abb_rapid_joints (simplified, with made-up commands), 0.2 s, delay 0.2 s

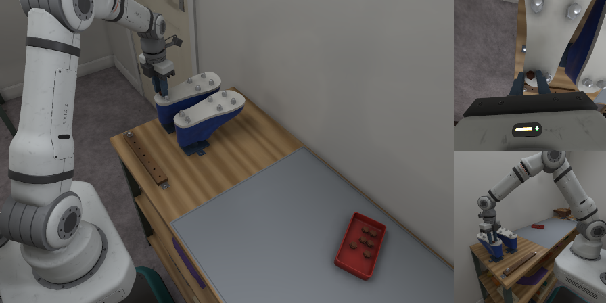R joints -41 32 95 0 53 -154, 487 364 154, 0 0 -100, 25 -97 1, 25. Torso joints 441. Base. Camera 148 -484 810, 40 55 -73, 82 -57 2
MoveAbsJ [-40.6,32.0,95.2,-0.4,52.9,-153.7], v10, fine, tool0;
g_MoveTo 25.2;
Set_torso [441.5];
Set_base [0.0,0.0,0.0];

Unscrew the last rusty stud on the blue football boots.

MoveAbsJ [-40.5,32.1,94.9,-0.3,53.1,-125.7], v10, fine, tool0;
g_MoveTo 23.7;
Set_base [0.1,0.0,0.0];
